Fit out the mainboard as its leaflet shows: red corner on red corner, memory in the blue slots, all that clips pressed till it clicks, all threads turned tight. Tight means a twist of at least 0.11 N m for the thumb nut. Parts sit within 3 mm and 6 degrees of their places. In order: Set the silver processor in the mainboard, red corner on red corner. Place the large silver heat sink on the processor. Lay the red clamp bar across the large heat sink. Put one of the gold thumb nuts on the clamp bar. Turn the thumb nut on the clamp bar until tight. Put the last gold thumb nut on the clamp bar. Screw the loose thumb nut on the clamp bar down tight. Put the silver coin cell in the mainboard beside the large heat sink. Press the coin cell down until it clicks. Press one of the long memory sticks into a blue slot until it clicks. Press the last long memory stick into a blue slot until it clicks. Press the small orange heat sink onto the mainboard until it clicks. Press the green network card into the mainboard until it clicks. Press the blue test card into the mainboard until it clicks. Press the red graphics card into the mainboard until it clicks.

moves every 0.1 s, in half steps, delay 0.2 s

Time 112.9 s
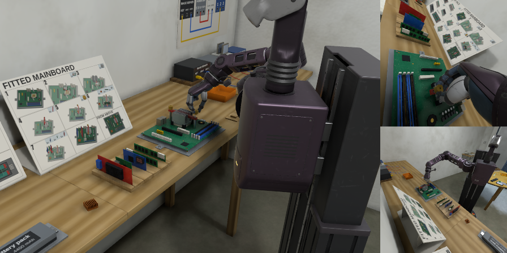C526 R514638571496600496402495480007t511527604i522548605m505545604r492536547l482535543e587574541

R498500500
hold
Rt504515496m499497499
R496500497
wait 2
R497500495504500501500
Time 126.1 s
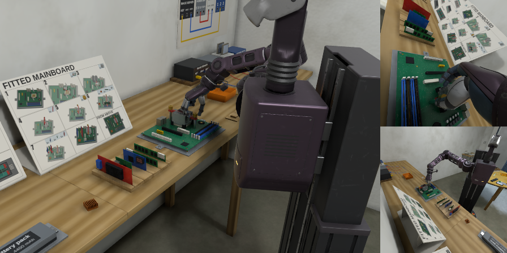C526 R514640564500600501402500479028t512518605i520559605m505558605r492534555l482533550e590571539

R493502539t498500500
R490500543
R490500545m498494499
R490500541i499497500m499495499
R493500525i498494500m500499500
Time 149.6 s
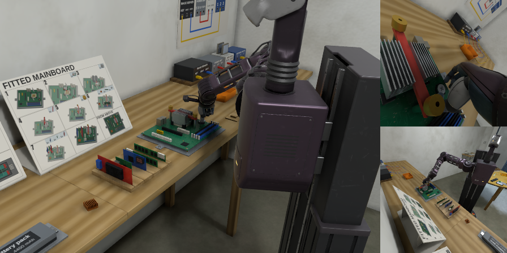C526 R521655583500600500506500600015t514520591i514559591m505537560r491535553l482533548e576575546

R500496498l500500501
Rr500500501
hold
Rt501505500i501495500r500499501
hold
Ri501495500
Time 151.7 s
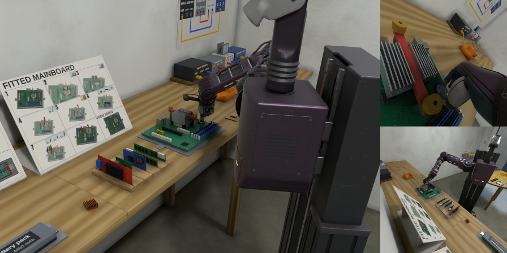C526 R521656583500600500506500600000t515532590i516546591m505537562r492534555l482532550e576575546

R498516498
R500516498500500498500t500500501
R500512498t500500501i500500501
R498496498t500503499i500497499m500499498r500501498l500501499
R500480498t501506498i501494498m500500497r500500497l501500498
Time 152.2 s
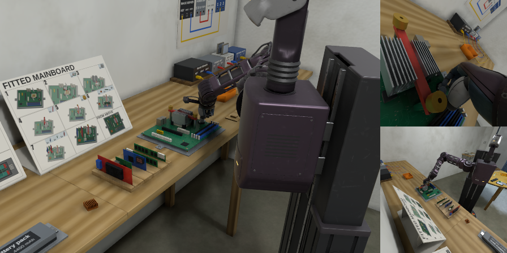C526 R521657583500600501506499600000t515532589i516546590m505537562r491533555l482532550e576577546

R507468497t501506497i501494497l501500498
R515464495t500498502i499503502m500500502r500500502l500500502
R513476496i499503502r500500502l500500502
Rm500500502
hold
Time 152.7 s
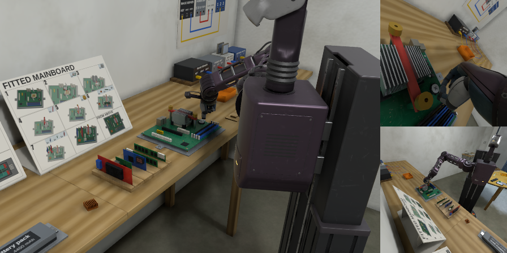C526 R523651582500600500506500600000t515533590i516546591m505537562r492534555l482533549e580574544

hold
hold
R500458492502516500500
R501418486502532500500e501466494
R501400482504538499500e493454495
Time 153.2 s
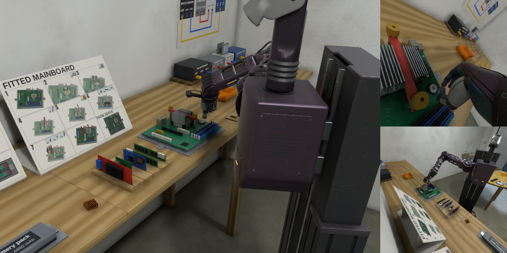C526 R523648582500600501509499600000t515533591i516547592m505537562r492534555l482533550e580574544

R501414484505532497500e485444495
R500446490502520498500e487458495
R499478496e490478498
hold
hold
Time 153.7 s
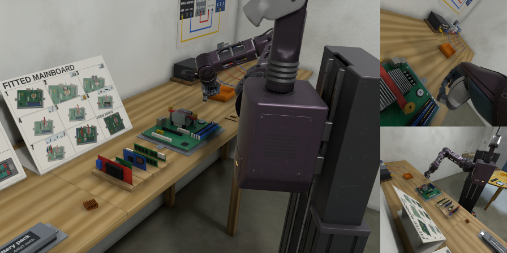C526 R524631580501600503531497595000t515533591i516547592m505537562r492534555l482533550e578563543

hold
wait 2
Rt500496504i499505505m500500503
Rt499485511i498517512m499501516
Rt500473514i500531513m498518535
Rt497464508i502534506m498543538
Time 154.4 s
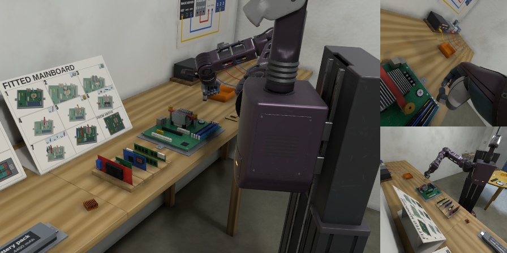C526 R524631580501600503531497595011t514524598i514558601m505536573r492534555l482533550e578563543

Rt500475503i504522501m499550525
Rt499484499i505509499m502536508
Ri504503500m502517500
Rt499496499i502503499
hold
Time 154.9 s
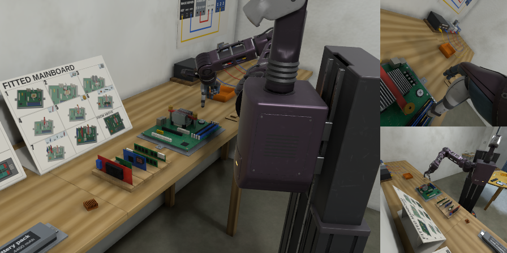C526 R524631580501600503531497595081t513491604i519586605m505588606r492534555l482533550e578563543

hold
hold
B503504500
B510512500
B517521500
B524530499
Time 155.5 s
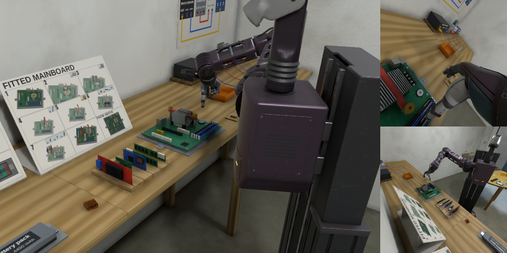C526 R523631579501600502531497595081t513490603i520589604m505590605r492534555l482533550e577563541

B530537499
B536544499
B539548499
R498500498 B542552499
B544554499
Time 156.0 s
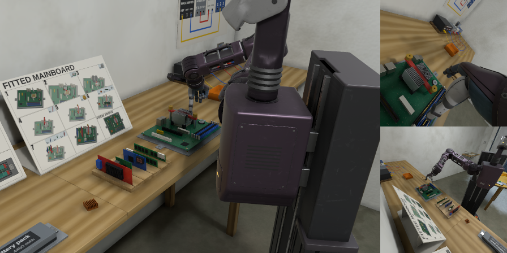C526 R508631562501600503531497595081t513490603i520589604m505590605r492534555l482533550e560563522

B545555499
B543553499
B542551499
B539548499
B534542499
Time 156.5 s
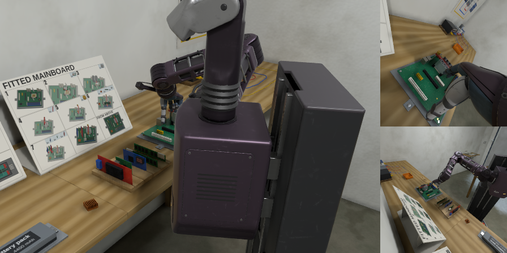C526 R484631536501600503531497595081t513490603i520589604m505590605r492534555l482533550e537563496

B528536499
B522527500
B515519500
B508509500
hold
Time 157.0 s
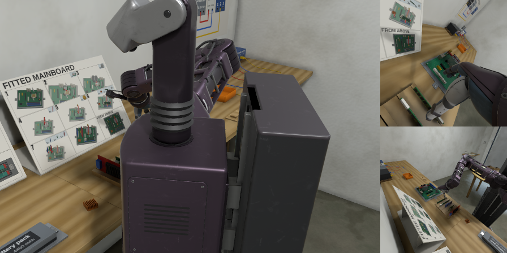C526 R468631518501600503532497595081t513490603i520589604m505590605r492534555l482533550e522563480

hold
hold
hold
hold
hold
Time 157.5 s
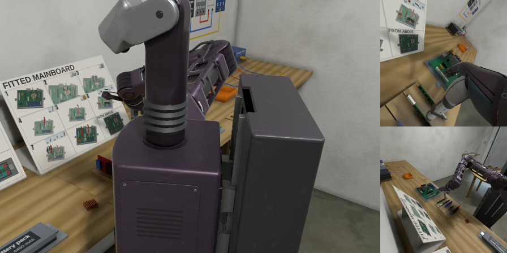C526 R467631517501600503532497595081t513490603i520589604m505590605r492534555l482533550e522563479

hold
R505520472502520498500t500506501i500491501m500493500e471474505
R510542447504538499500t500511501i500484501m500488500e437458511
R508560445505538497500t500515501i500486501m500488500e426474517
R505562460502528498500t500512500i500488500m500488500e442504518
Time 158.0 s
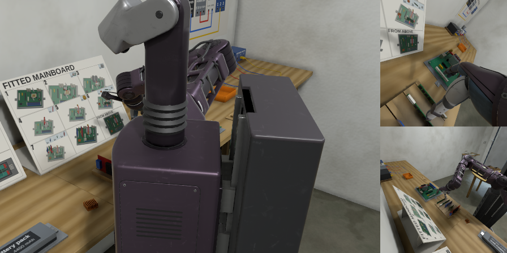C526 R468634514502600503540496592079t513493604i520583605m505586605r492534555l482533550e516559480

R504542480500516500500t500511500i500488500m500488500e469512513
Rt500512500i500489500m500488500
R501500496t500512500i500488500m500488500
Rt500511500i500490500m500488500
Rt500510500i500494500m500490500
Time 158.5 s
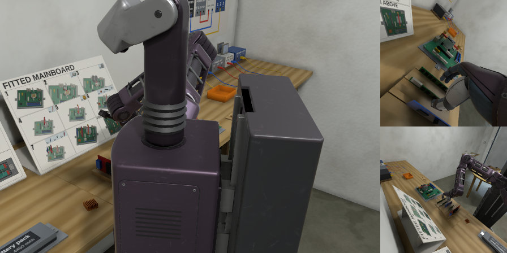C526 R470644507503600505555495583039t513513605i520563605m505567605r492534555l482533550e508559483

Rt500503500i500496500m500495500
Rt500502500i500499500m500499500
Rt500504499i500496499m500497499
Rt500503499i500498499m500498499
R498508498t501508498i500496499m500496499r500500499l500500499
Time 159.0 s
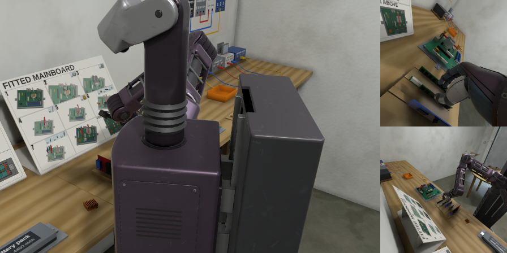C526 R470644507503600505555495583020t513522605i520554606m505556605r492534555l482533550e508559483

R497528495t500500501i500502500m500500501r500500501l500500501e478508506
R497538495t500498501i500502501l500500501e470510509
R499536496r500500501l500500501e476510508
R500524498e485510505
hold
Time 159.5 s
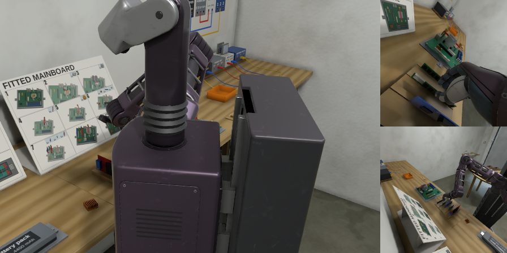C526 R469649506503600504555495583016t513525605i520554605m505554606r492534556l482533550e504561484

hold
hold
Rt500506500i500494500m500494500
hold
Rt500506500i500494500m500494500
